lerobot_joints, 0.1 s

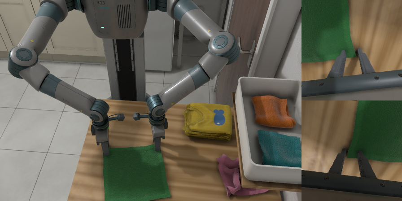R joints 87 14 -115 88 87 -63 -21, 611 -28 16, 1 1 -100, 99 11 1, 37. L joints 93 33 -124 102 84 -57 -10, 584 198 15, 2 0 -100, -98 -17 -2, 36. Torso joints 725. Base. Camera 1388 198 1184, -68 -2 -74, -2 100 -1
{"right_j1.pos": 87.3, "right_j2.pos": 13.9, "right_j3.pos": -115.3, "right_j4.pos": 87.7, "right_j5.pos": 87.3, "right_j6.pos": -63.2, "right_j7.pos": -21.0, "right_grip.pos": 29, "left_j1.pos": 92.8, "left_j2.pos": 33.0, "left_j3.pos": -124.4, "left_j4.pos": 101.8, "left_j5.pos": 83.8, "left_j6.pos": -56.8, "left_j7.pos": -9.7, "left_grip.pos": 28, "t1.pos": 725.1, "forward.pos": 0.0, "left.pos": 0.0, "turn_left.pos": 0.0}

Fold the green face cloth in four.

{"right_j1.pos": 86.8, "right_j2.pos": 13.7, "right_j3.pos": -115.5, "right_j4.pos": 86.9, "right_j5.pos": 87.0, "right_j6.pos": -62.9, "right_j7.pos": -21.4, "right_grip.pos": 23, "left_j1.pos": 92.3, "left_j2.pos": 32.4, "left_j3.pos": -124.5, "left_j4.pos": 100.7, "left_j5.pos": 83.9, "left_j6.pos": -56.9, "left_j7.pos": -10.2, "left_grip.pos": 24, "t1.pos": 726.0, "forward.pos": 0.0, "left.pos": 0.0, "turn_left.pos": 0.0}
